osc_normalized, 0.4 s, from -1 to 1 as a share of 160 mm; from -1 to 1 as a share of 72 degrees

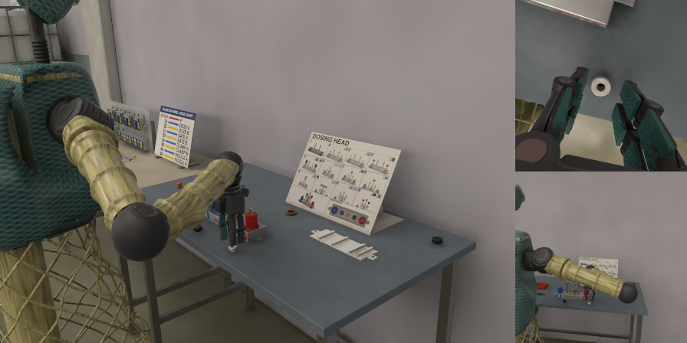R 387 -466 53, -1 0 -100, -7 -100 0, 40. Base. Camera -377 -1515 668, 61 73 -30, 76 -65 -4

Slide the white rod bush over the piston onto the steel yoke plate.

[0.002, 0.006, -0.080, 0.000, 0.000, 0.000, 0.29, 0.000, 0.000, 0.000]
